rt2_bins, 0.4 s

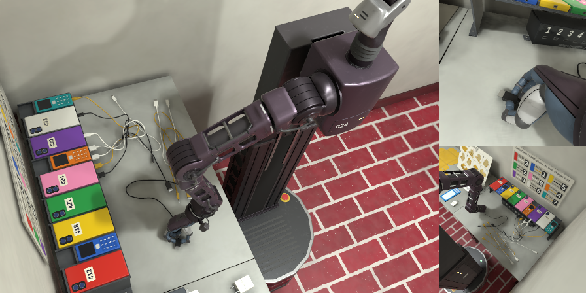R 110 -468 0, 43 -10 -90, -50 -86 -15, 6, tips 15 26 90, 15 53 92, 6 36 62, -8 34 55, -18 33 50. Base. Camera 575 -745 1450, -43 32 -84, 43 90 12

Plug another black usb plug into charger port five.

0 128 128 127 109 140 127 236 128 128 128 128 128 128 128 128 128 128 128 128 128 128 128 128 128 128
